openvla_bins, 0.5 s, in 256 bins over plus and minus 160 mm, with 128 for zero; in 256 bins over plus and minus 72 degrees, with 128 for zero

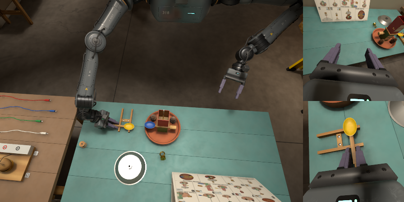R -211 143 1039, 66 42 62, -11 87 -47, 19. L 399 -38 916, -32 93 15, -91 -35 22, 76. Base. Camera 995, -3 -48 -88

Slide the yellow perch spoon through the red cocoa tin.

130 120 116 128 128 128 0 120 127 129 129 132 133 207 128 128 128
